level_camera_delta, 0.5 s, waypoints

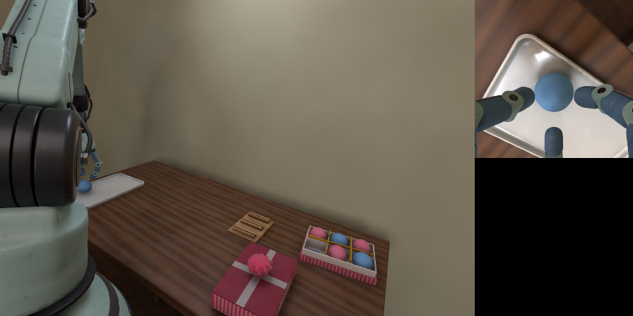R -493 367 781, -1 100 1, 41 0 91, 41, tips 0 -28 147, 25 15 147, -25 14 147. Base. Camera 435, 2 33 94, 100 -7 0

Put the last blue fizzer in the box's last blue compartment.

R500526501500500500503t500498500i501500500m499501500 B500500500
